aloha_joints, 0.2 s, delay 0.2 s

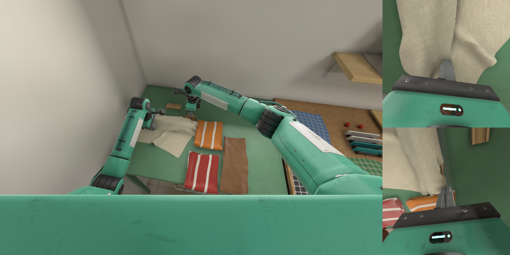R joints 62 8 -76 62 62 -83 -28, 671 -1 853, 1 4 -100, 98 -18 0, 1. L joints 23 10 -13 84 19 -99 -87, 618 222 794, 7 -9 -99, -98 17 -8, 0. Torso joints 725. Base. Head 0 55. Camera 126 1 1505, 57 0 -82, 0 -100 0
[0.410, 0.170, -0.235, 1.457, 0.328, -1.731, -1.512, 0.00, 1.082, 0.142, -1.320, 1.084, 1.083, -1.452, -0.494, 0.01, 0.725, 0.000, 0.000, 0.000, 0.000, 0.961]

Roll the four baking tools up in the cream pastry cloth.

[0.406, 0.170, -0.236, 1.441, 0.325, -1.718, -1.515, 0.00, 1.085, 0.148, -1.322, 1.086, 1.076, -1.458, -0.487, 0.00, 0.725, 0.000, 0.000, 0.000, 0.000, 0.961]
